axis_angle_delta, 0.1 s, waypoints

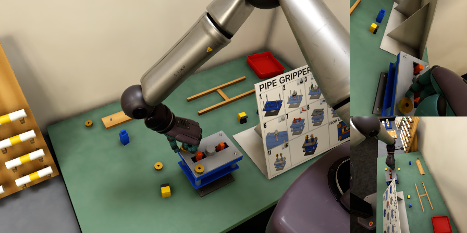R 448 87 128, 0 0 -100, -50 -87 0, 17, tips 14 24 124, 15 69 126, 7 44 66, -10 42 58, -22 40 53. Camera 64 433 807, 53 -43 -73, -63 -78 0

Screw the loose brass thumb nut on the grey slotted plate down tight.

position: 0.0 0.0 0.1; rotation: 0.00 -0.01 1.00 60.7; gripper: 1.8; thumb: 0.0 0.0 0.0; index: 0.0 0.1 0.0; middle: -0.1 0.0 0.6; ring: 0.0 -0.1 0.6; little: 0.1 -0.1 0.5
